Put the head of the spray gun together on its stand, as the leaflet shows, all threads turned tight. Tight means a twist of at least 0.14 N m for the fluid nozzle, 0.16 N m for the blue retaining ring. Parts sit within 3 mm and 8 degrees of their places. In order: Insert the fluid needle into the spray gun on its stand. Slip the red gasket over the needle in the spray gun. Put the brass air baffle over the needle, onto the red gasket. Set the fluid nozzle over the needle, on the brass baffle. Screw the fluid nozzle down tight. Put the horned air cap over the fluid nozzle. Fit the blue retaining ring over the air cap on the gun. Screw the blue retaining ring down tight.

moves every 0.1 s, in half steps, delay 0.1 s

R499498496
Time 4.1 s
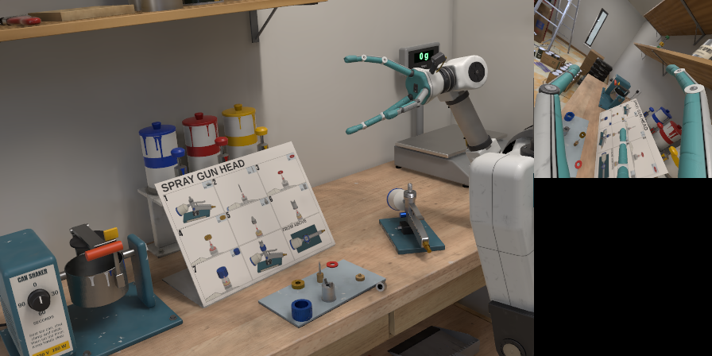C520 R544571556410507457456487589175t500404700i583548700m417548700e642648592

B497502500
B488507500
B476514500
B465521500
B456526501
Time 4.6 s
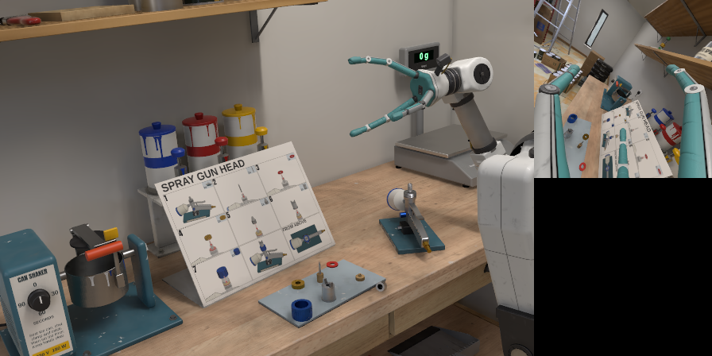C520 R546571549410507457456487589175t500404700i583548700m417548700e643647586

B449530501
B445532500
B445532500
B447530500
B452527501
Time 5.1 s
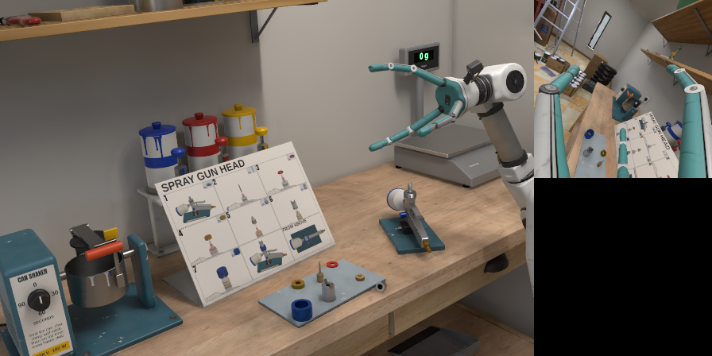C520 R552571516410507457456487589175t500404700i583548700m417548700e649647557

B459523500
B469517500
B481511500
hold
hold
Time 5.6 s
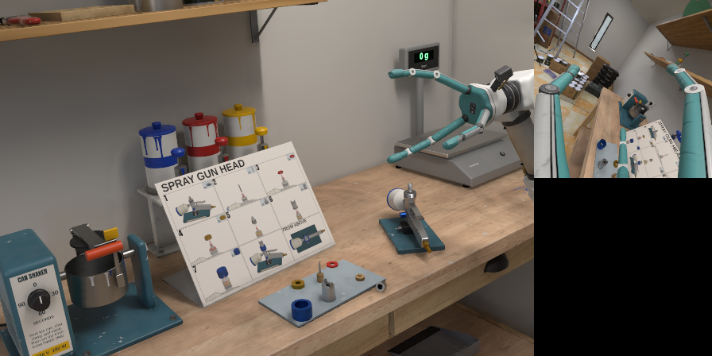C520 R557571497410507457456487589175t500404700i583548700m417548700e655648534

hold
hold
hold
hold
hold
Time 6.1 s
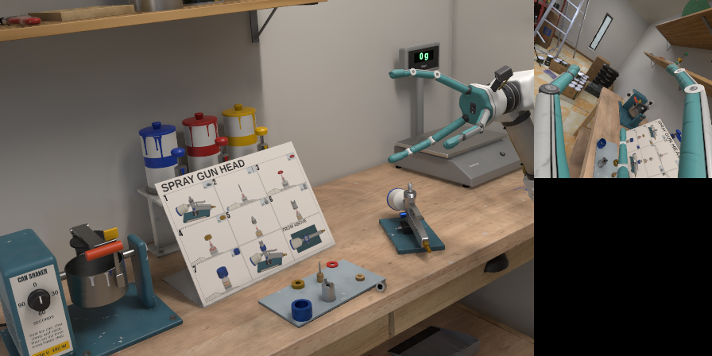C520 R557571499410507457456487589175t500404700i583548700m417548700e655648534

hold
hold
hold
R491514506494508489500t500503500i497499500m503499500
R479534519489516476500t500509500i492496500m508496500
R468554531482526463500t500512500i490494500m510494500
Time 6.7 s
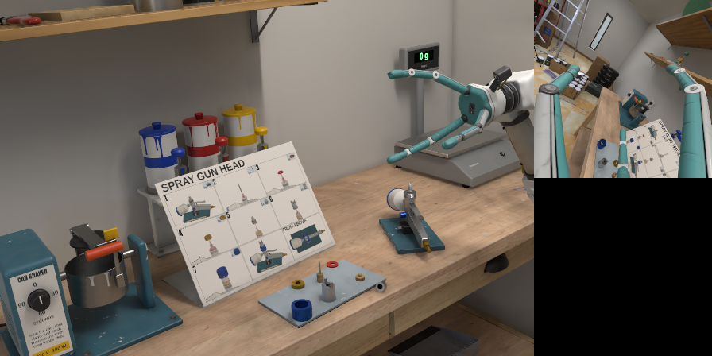C520 R556571498410508457457488589175t500405700i582548700m418548700e655647535

R460566541476534454500t500511500i491494500m509494500
R454574544473538451500t500503501i496497501m504497501
R453578547473542451500t500514502i482489503m518489503
R453580547474546452500t500503499i498499499m502499499e508448527
R453580547474550454500t500509501i488494501m512494501e491452526
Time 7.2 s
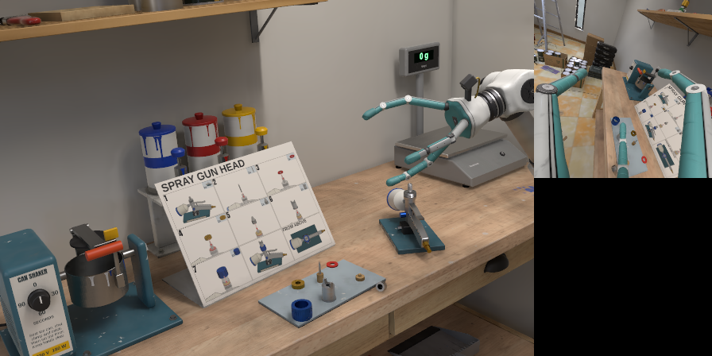C520 R548587508408530475478514597141t500421701i566538701m434538701e663637540

R453580547475552458500t500495499i507505498m493505498e474460522
R451580547476556462500t500496499
R450580545476558466500i508504498m492504498
R448580546479560470500
R448580546482564473500
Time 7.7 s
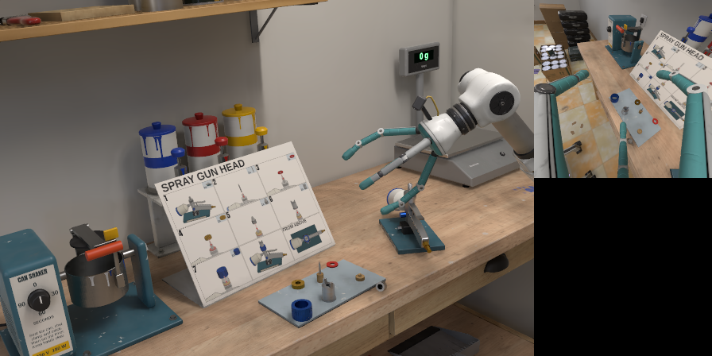C520 R538606520416554500521533592144t500421700i567539700m433539700e656629545

R448580546482566475500
R448580544485566479500
R449578541486564483500
R458566535491556486500
R467552527494544489500
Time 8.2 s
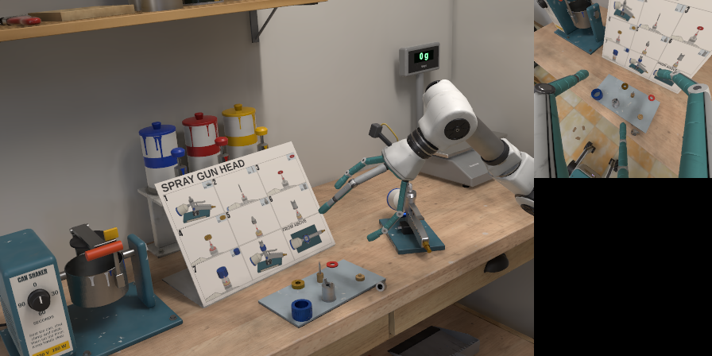C520 R529624533433570527565536567145t500421700i568539699m432539699e639627545

R481530516496528493500e471496498
hold
hold
hold
hold
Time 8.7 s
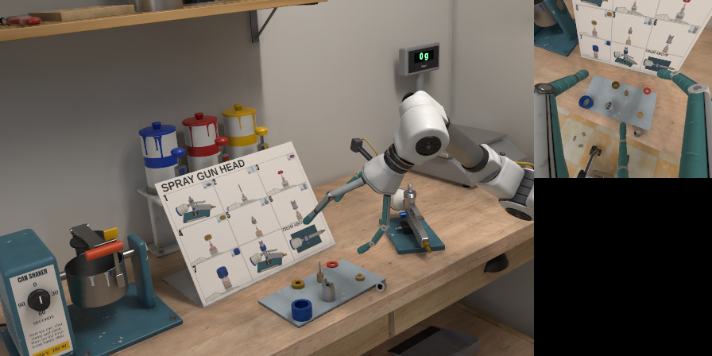C520 R525632537444574537579534551145t500421700i568539699m432539699e632627544

hold
hold
R499496496
R499494494
hold
R499496494
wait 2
R492506502494500491500t500505500i495497500m505497500e497484507
R486514509488500482500t500511500i491495500m509495500e488464511
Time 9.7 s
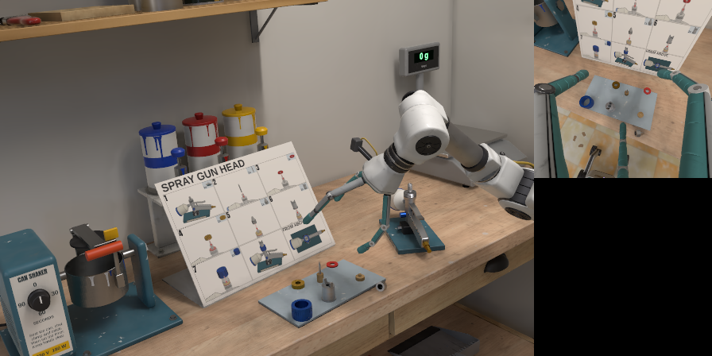C520 R525632537444574537579534551145t500421700i568539699m432539699e631627544

R481522514484500475500t500512500i489494500m511494500e481450514
R479526517484498473500t500512500i489494500m511494500e478448511
R479526517482498473500t500512500i489494500m511494500e471458506
R479524517482498473500t500512500i489494500m511494500e468460503
R479526515482498471500t500512500i489494500m511494500e464458502
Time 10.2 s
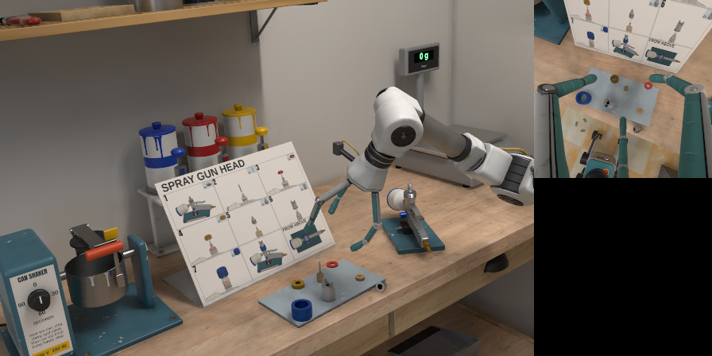C520 R522637540456585529583526549108t500440700i552530699m448530699e626618546

R479526517482500471500t500512500i490494500m510494500e464452502
R479526517482500471500t500512500i490494500m510494500e463452500
R479526517482500473500t500512500i490494500m510494500e458460495
R479526517482498473500t500512500i490494500m510494500e453464490
R477528517484498473500t500512500i490494500m510494500e448464486
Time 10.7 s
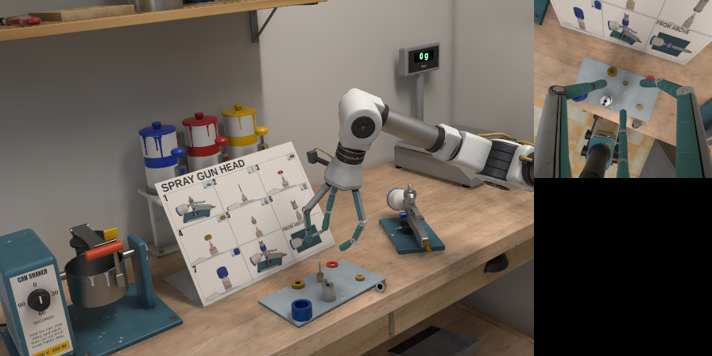C520 R519644543475596516587515546068t500461700i535521699m465521699e618608546

R477530517484500473500t500512500i490494500m510494500e445468483
R479532517484500473500t500512500i490494500m510494500e442468480
R481536514485500477500t500505500i490494500m510494500e446474479
R484540512488500482500t500505500i496498500m504498500e457484481
R491546506494500489500i496498500m504498500
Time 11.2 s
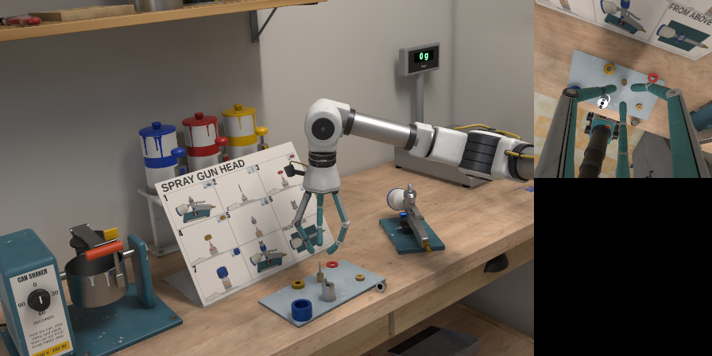C520 R516651546495600503589503546031t500479700i519511699m481511699e606601543

R497550503497500495500t500509498i491495497m509495497
R500544500t500501500i499499500m501499500
R500534498i501500501m499500501
R500520498
hold
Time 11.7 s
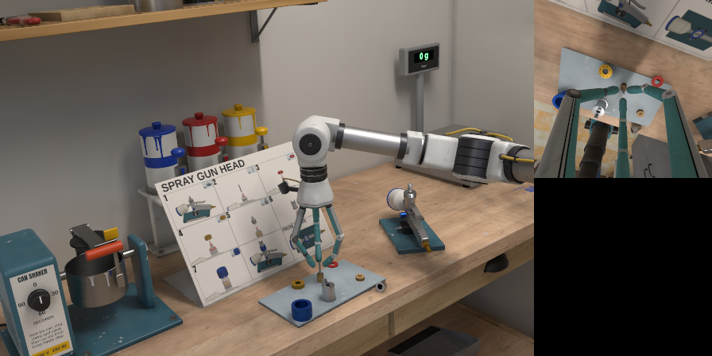C520 R515661547500600500589500546021t500483699i514508699m486508699e603603541

hold
hold
hold
Rt500505500i495498500m505498500
hold
Rt500505500i495497500m505497500
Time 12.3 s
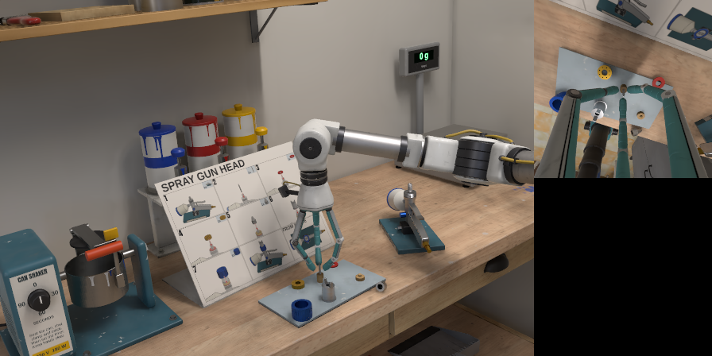C520 R515662547500600500589500546016t500486700i512507700m488507700e603604541

Rt500505500i496497500m504497500
Rt500505500i496497500m504497500
Rt500505500i495497500m505497500
Rt500505500i495497500m505497500
Rt500503499i496498498m504498498
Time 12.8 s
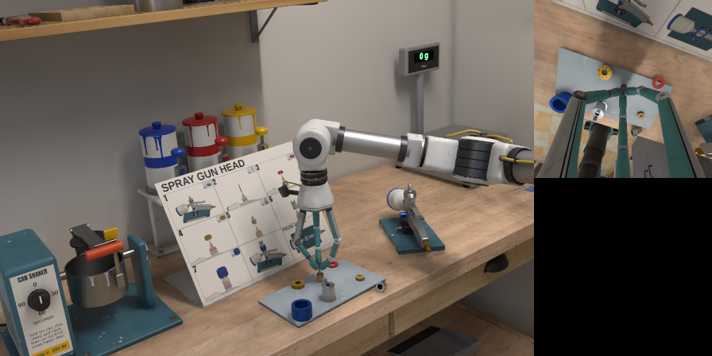C520 R515662547500600500589500546003t500493700i507504700m493504700e603604541

Rt500506497i491495495m509495495
Rt500509495i487493493m513493493
R501490496t500509496
R501478496m512493495
R499464496i488494495
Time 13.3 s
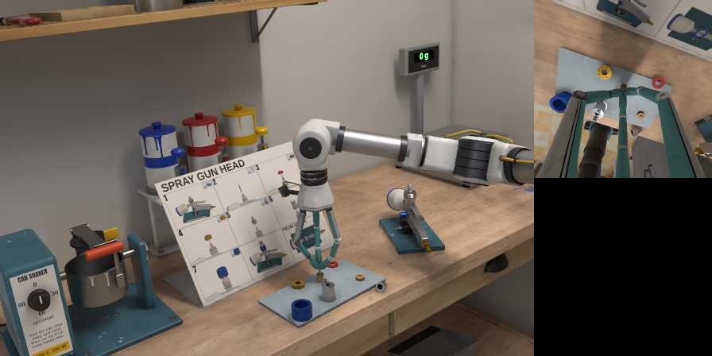C520 R515661547500600500589500546000t500494698i506503699m494503699e603604541

R499454496
R499452496
R501456496
R502466498
R502478498
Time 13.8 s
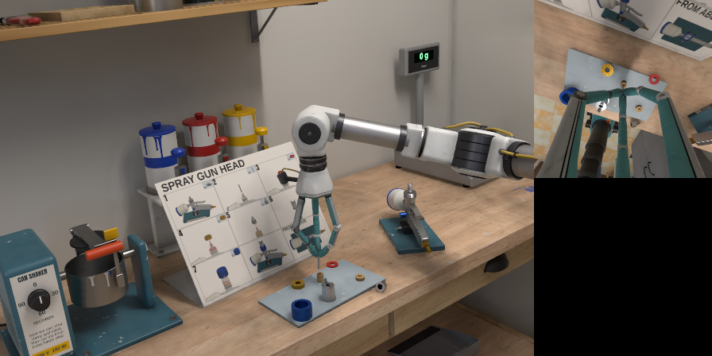C520 R515653547500600500589500546000t500494698i506503699m494503699e602600541

hold
Rm513494495
hold
hold
R512480508500504500500
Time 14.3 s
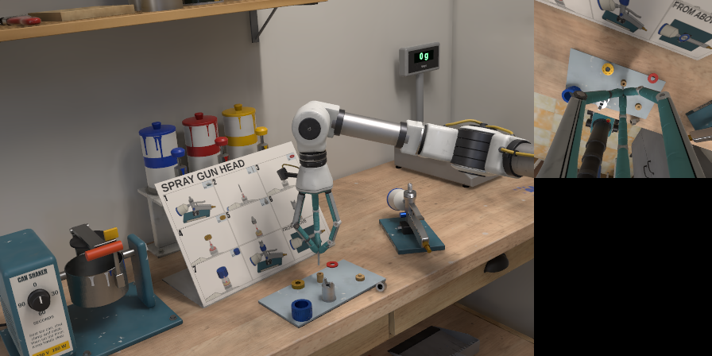C520 R515651547500600500589500546000t500494698i506503699m494503699e602598541

R527460519500508500500e519476512
R546432535500514500500e539446522
R561414544500520500500e552426526
R570402553500524500500e563416526
R576400558500524500500e564414521
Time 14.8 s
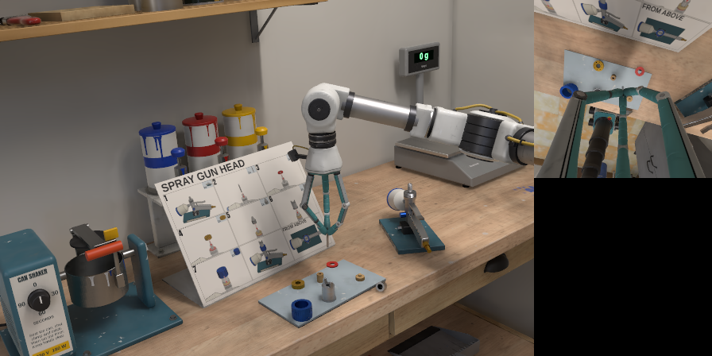C520 R522641553500600500592500538000t500494698i506503699m494503699e608591544

R581404563500526500500e569424518
R586412566500526498500
R593426570500526498500e572444513
R598438575500526498500
R603452578500526500500
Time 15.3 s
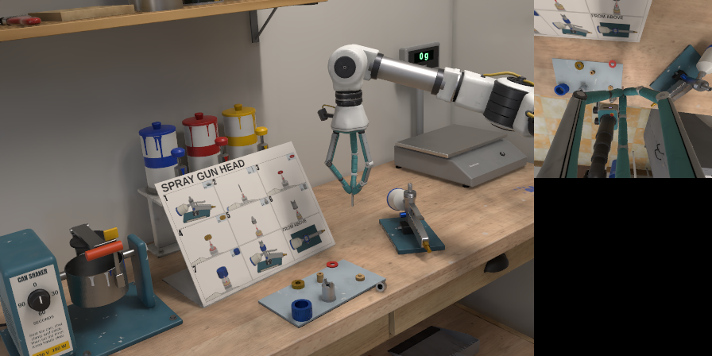C520 R540623567500600500598500521000t500494698i506503699m494503699e622576548

R607468581500526500500t500507498i487494495m514494494
R608484585500526500500
R608492585502524498500
R605496580502524498500
R598500575502522498500
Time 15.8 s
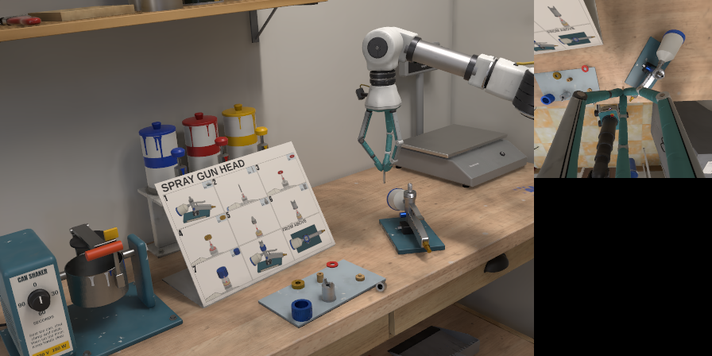C520 R562618586500600500600500502000t500494699i506503699m494504699e639573550

R580500561502518500500
R561500544502512500500
R534498524502508500500
hold
hold
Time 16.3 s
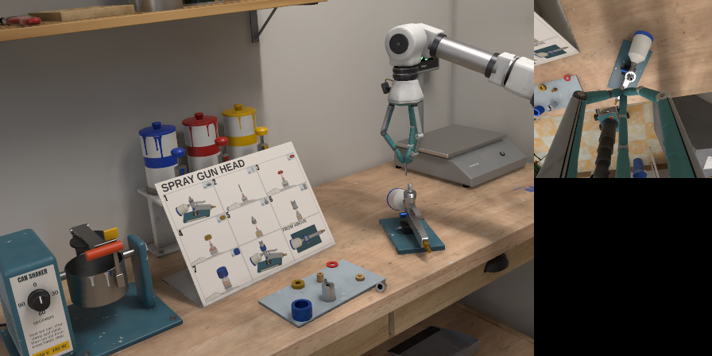C520 R576618597500600500600500491000t500494699i506503699m494504699e648573551

hold
hold
R510508510
R517518521
R520528526
R517530521
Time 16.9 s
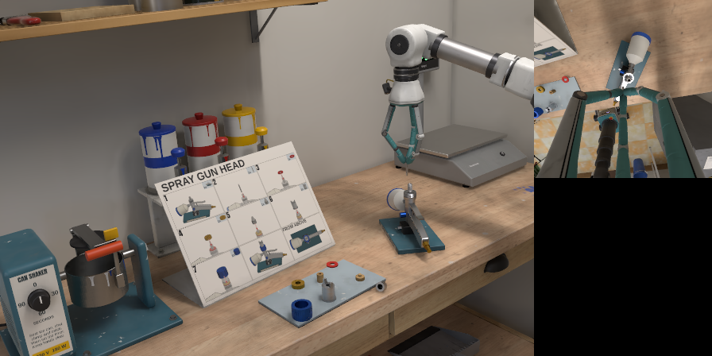C520 R577620598500600501600500491000t500494699i506503699m494504699e649574551

R510530510m513493494
R505528503
R502528498
R499530496
R499530496
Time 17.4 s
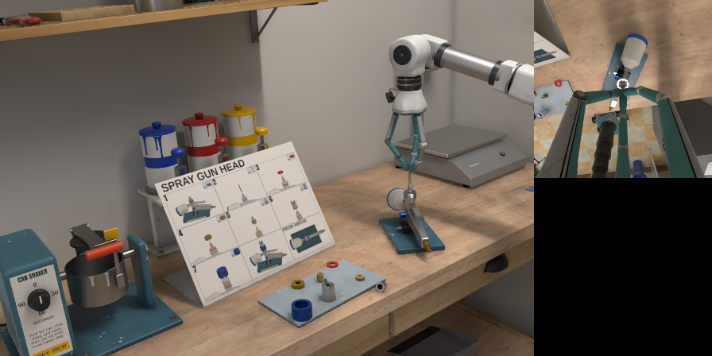C520 R580626602500600500600500491000t500494699i506503699m494503699e650577551

R499528496
R499526496
R501522496
R501514496
hold
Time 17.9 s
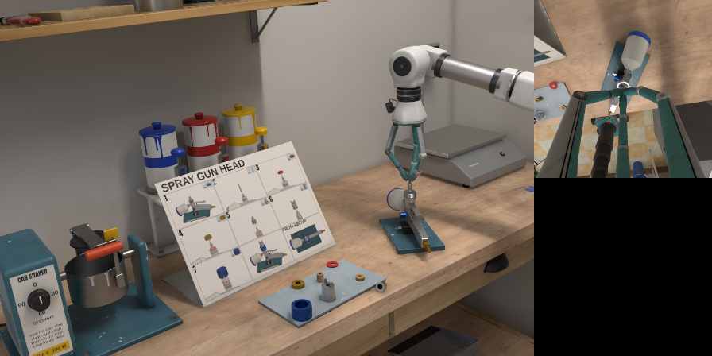C520 R580633602500600501600500491000t500494699i506503699m494503699e651580552

hold
hold
R499498496498498500500t500506498i490496496m509495496
Rt500502500i497499499m503498499
R499496496500496500500t500499500i501500500m500501500
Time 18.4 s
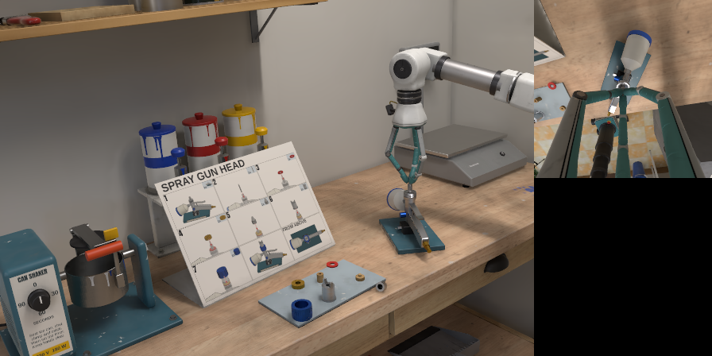C520 R580634602500600500600500491000t500494699i506503699m494503699e652580552

R499494496t500499500i501501500m499501500
R499478496t500498500i501501500m499501500
R502462498500502500500t500498500i502501500m498501500
R499452496500504500500t500494500i505503500m496502500
R501454496t500492500i507504500m493504500
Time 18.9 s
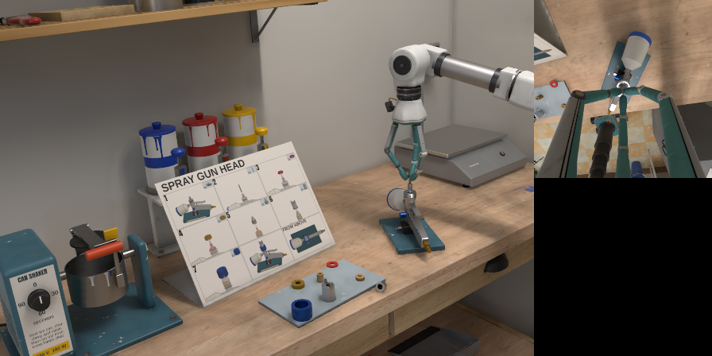C520 R580631602500600500600500492007t500491699i509505700m491505700e651580552

R499468496
hold
Rt500499500
hold
R501496496
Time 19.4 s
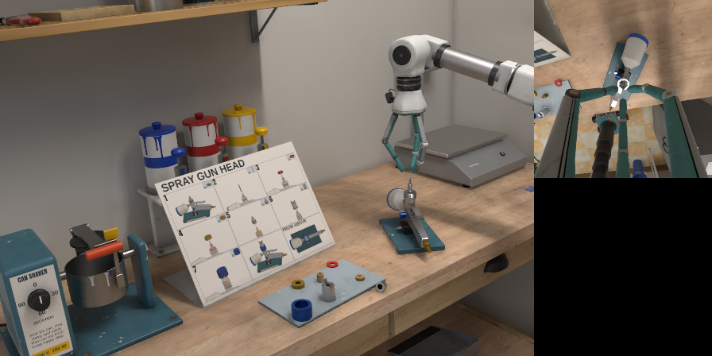C520 R579626602500600500600500491022t500483699i515509700m485509700e650577551

hold
hold
hold
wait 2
Rt500499500m499500500
Rt500488503i510506503m490506503
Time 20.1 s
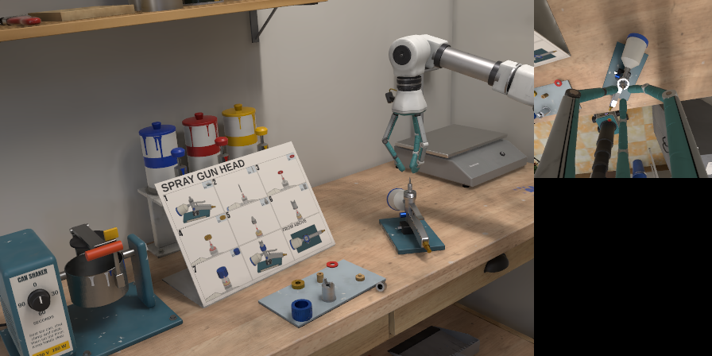C520 R580626602500600500600500491022t500483699i515509700m485509700e650577551

Rt500463506i532518506m468518506
Rt500444503i550529503m450529503
Rt500445497i552530496m448530496
Rt500462494i535520494m465520494
hold
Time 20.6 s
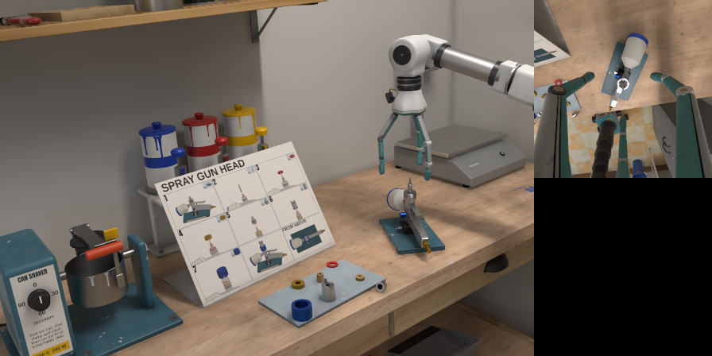C520 R580626602500600500600500491142t500422704i567538704m433539704e650577551

hold
hold
R485496479507496505500t500503500i498499500m502499500
R469494458515492511500t500508500i493496500m507496500
R448490427524486517500t500512500i491495500m509495500e549508500
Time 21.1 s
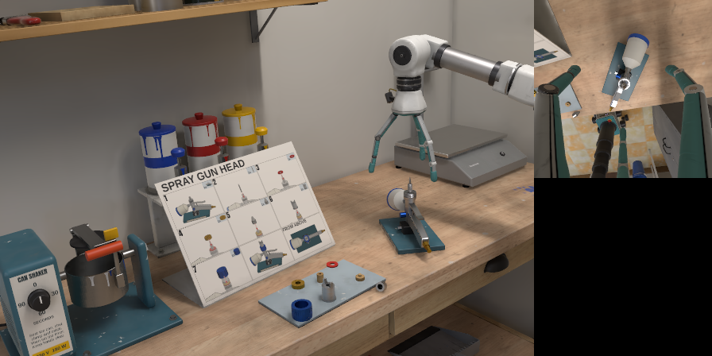C520 R578626601499600502600501492175t500407700i581547700m419547700e650577551

R435488407529482522500t500511500i491495499m509495499e554506497
R424492391534478525500t500511500i491495499m509495499
R419502386534476527500t500511500i491495500m509495500
R419520388537476529500t500511500i490494500m510494500
R422538392537476529500t500511500i490494500m510494500
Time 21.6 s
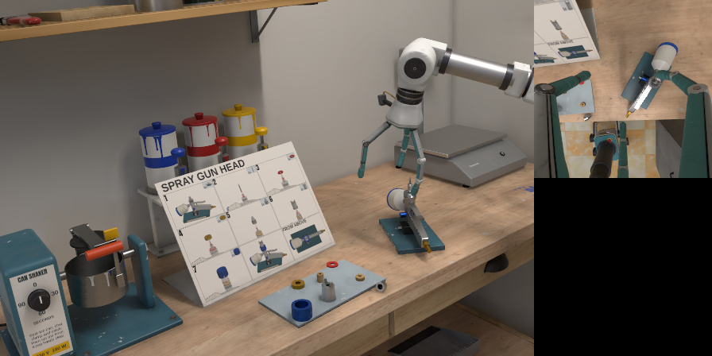C520 R563625583481595523598517508136t500427700i565537700m435538700e660578551

R427558399534478527500t500511500i490494500m510494500
R433576406532478526500t500511500i490494500m510494500
R439592417532480524500t500511500i490494500m510494500
R445602424530480524500t500512500i490494500m510494500e502542502
R450604429527480523500t500512500i489494500m510494500
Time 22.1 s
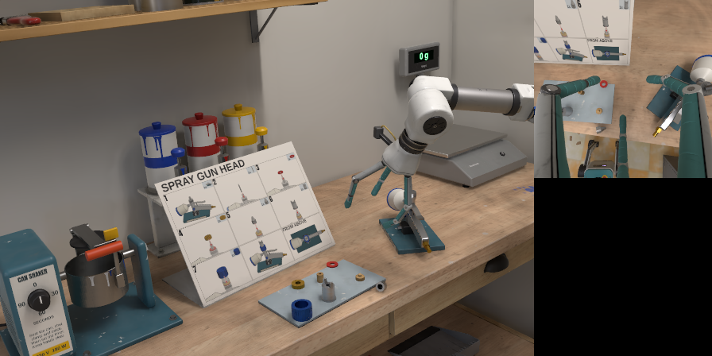C520 R547639565460582542591530529097t500446700i548527700m452528700e663585551

R455598434525482521500t500512494i489494498m510494498
R464582446520486516500t500512482i489494487m510494488
R473560459515490513500t500512471i490494475m510494478
R482532475t500511477i491495473m510494473
Rt500501500i500500499m501500498
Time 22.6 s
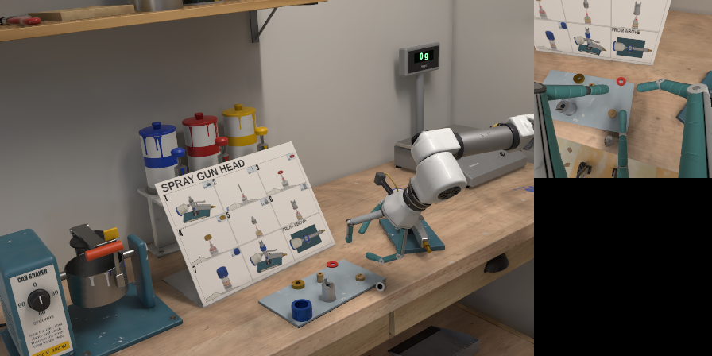C520 R538656555445568548583536543052t500468674i528516679m471516681e659594552

Rt500503498i497498499m504498498
Rt500502495i497499493m503499492
Rt500502493i498499489m502499488
Rt500500498i500500495m500500494
R495502503496498493500
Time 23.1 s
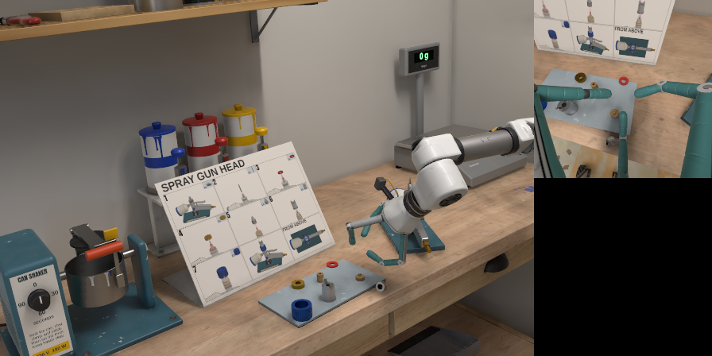C520 R537657554445568549582536544044t500472668i524514668m475514668e659595552

R484510514488494480500
R474518522476492466500
R465522528471490459500
R462522531468490456500
R462522531466488456500
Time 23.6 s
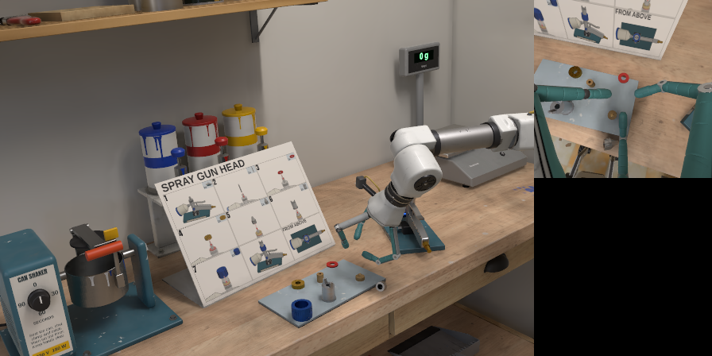C520 R534661557457582537586526544043t500472668i524514668m476514667e652593552

R462524531466488456500
R462526531466488456500
R460528531468490456500
R460532531468490456500
R466538524472490463500
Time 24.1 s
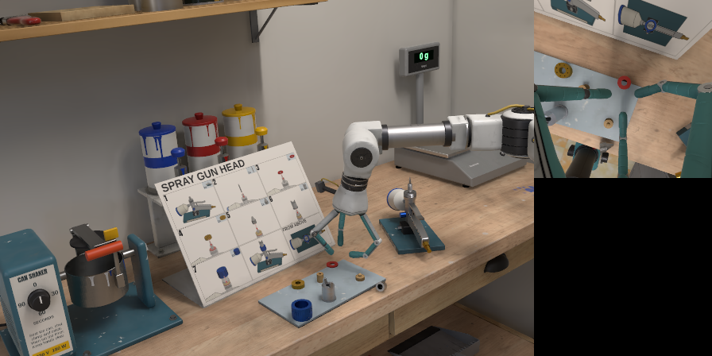C520 R527668563485598512588508547043t500472668i524514668m476514667e630593551

R477544515480494474500
R490544508491496486500
R498536502
R500524500
hold
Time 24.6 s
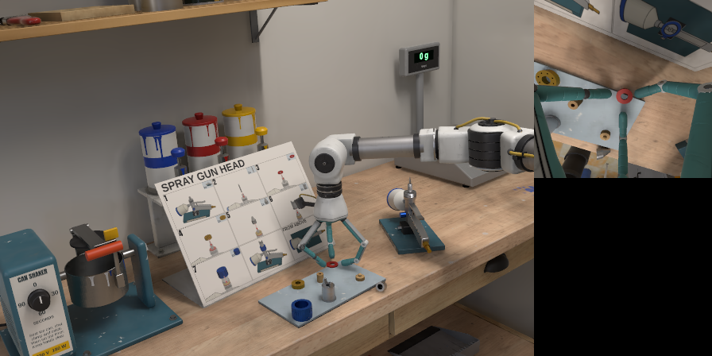C520 R525677565500600500587500550043t500472668i524514668m476514667e612598545

hold
R502500498
hold
R502498498
Rt500503500i497499500m502499500
Rt500505500i496497500m504498500
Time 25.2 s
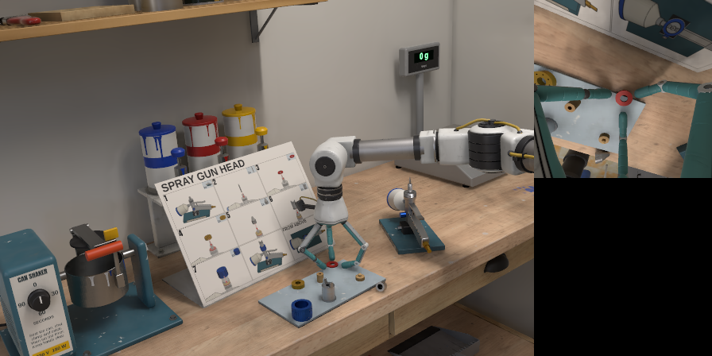C520 R525678565500600500587500550043t500472667i524514668m476514667e612598545

Rt500505500i496497500m504498500
Rt500505500i496497500m504498500
Rt500505500i495498500m504497500
Rt500505500i495498500m504497500
Rt500505500i496498500m504498500
